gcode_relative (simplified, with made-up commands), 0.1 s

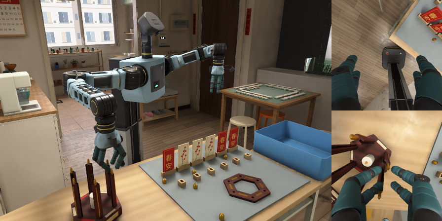R 212 -644 173, 0 2 -100, 47 88 2, 18, tips 18 -17 131, 19 17 130, -19 16 130, -19 -16 130. L 430 129 291, 0 0 -100, 0 -100 0, 112, tips 19 66 131, 19 -66 131, -19 -66 131, -19 66 131. Base. Camera 677 -1262 620, -36 88 -32, 93 37 -1

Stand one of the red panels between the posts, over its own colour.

T1 G91 G1 X8.4 Y17.6 Z13.4 A-0.8 B-1.5 C4.7 S12.5
T1 M100 (thumb) 0.0 -5.7 2.7
T1 M100 (index) 0.0 8.7 3.4
T1 M100 (middle) 0.0 8.4 3.6
T1 M100 (ring) 0.0 -8.5 3.6
